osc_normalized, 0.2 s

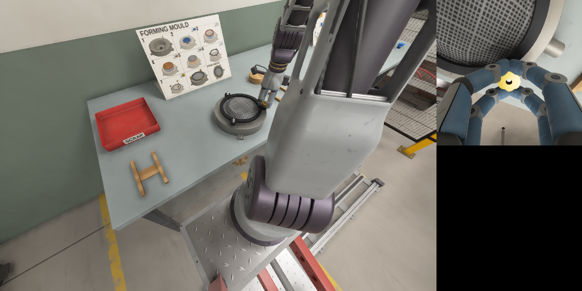R 599 -295 81, 0 0 -100, 46 -89 0, 0, tips 19 -4 145, 18 5 144, -18 5 144, -18 -5 144. Base. Camera 283 151 490, 48 -31 -82, -54 -84 0

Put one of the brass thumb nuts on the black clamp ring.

[-0.001, -0.001, -0.003, -0.002, 0.005, -0.645, 1.00, 0.000, 0.000, 0.000, 0.000, 0.000, 0.000, 0.000, 0.000, 0.000, 0.000, 0.000, 0.000, 0.000, 0.000, 0.000]
